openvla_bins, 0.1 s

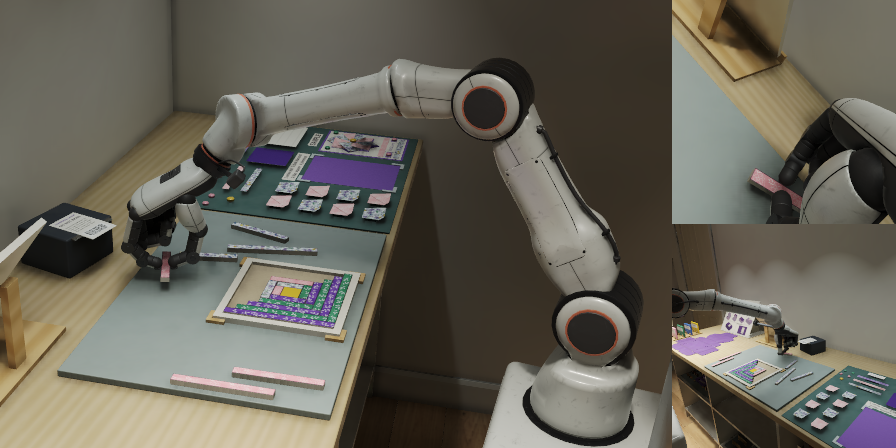R -291 74 1534, -5 90 44, -99 0 -13, 0, tips 24 49 155, 26 79 157, 9 61 95, -13 57 85, -30 57 76. Base. Camera 782, 6 -90 -43

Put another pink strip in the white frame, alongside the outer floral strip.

145 127 124 128 137 133 0 128 128 128 128 128 128 128 128 126 128 128 127 128 128 127 128 128 128
